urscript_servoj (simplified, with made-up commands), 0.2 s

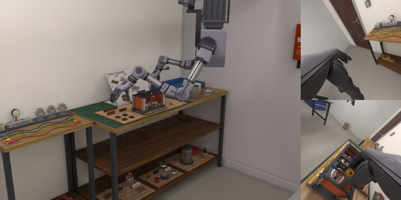R joints 11 44 91 75 -81 -57, 471 -437 223, 0 0 -100, 53 85 0, 23, tips 15 27 124, 22 65 125, 5 65 125, -12 42 56, -28 40 51. L joints 22 19 100 0 -84 34, 578 428 327, 12 -2 -99, -83 -55 -9, 96, tips 15 12 123, 26 -105 124, 5 -106 125, -16 -106 122, -40 -102 103. Torso joints 769. Base. Camera 76 2350 897, 15 -95 -28, -99 -16 0
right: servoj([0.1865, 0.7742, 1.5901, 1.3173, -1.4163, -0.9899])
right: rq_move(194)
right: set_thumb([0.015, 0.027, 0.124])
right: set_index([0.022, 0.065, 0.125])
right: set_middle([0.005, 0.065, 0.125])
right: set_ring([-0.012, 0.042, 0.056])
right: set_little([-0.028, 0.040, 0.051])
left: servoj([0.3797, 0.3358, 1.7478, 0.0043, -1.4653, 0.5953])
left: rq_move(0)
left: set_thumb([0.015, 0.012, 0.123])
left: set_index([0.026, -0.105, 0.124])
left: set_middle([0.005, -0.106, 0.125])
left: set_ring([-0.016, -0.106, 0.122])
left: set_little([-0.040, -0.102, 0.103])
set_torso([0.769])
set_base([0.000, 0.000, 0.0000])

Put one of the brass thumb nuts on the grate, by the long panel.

right: servoj([0.3218, 0.6059, 1.5130, 1.1360, -1.4866, -0.9638])
right: rq_move(234)
right: set_thumb([0.017, 0.047, 0.118])
right: set_index([0.021, 0.056, 0.122])
right: set_middle([0.005, 0.054, 0.121])
right: set_little([-0.027, 0.039, 0.052])
left: servoj([0.3796, 0.3367, 1.7479, 0.0070, -1.4656, 0.5959])
set_base([0.000, 0.000, 0.0001])
